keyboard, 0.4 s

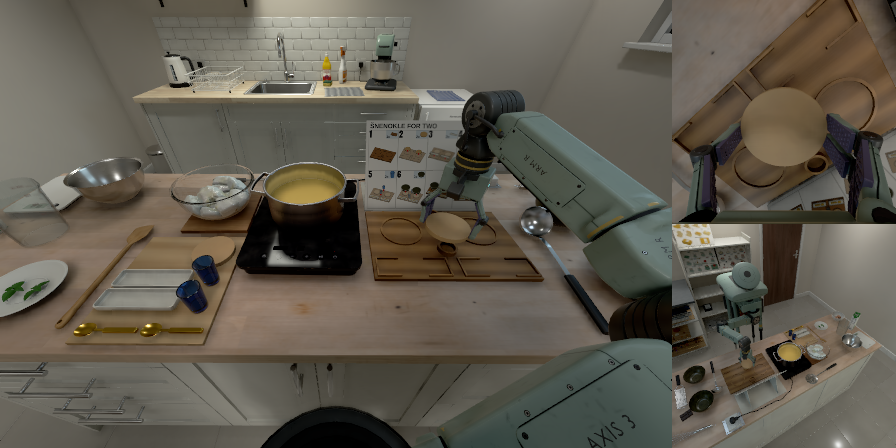R 263 369 438, -1 100 -1, -78 0 63, 98. Base. Head 0 40. Camera 457, 0 64 77, 100 0 0

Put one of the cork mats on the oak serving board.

> d79 f16 w39 x18
